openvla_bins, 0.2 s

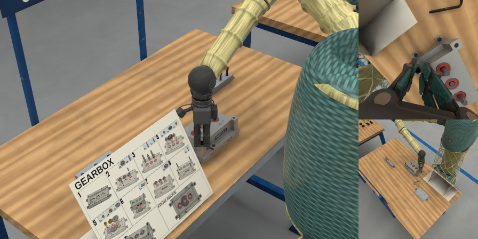R 74 65 1815, 2 80 60, 0 -60 80, 17. Base. Camera 1242, -2 -80 -60

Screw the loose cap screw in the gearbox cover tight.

129 128 128 127 80 92 38 128 128 128
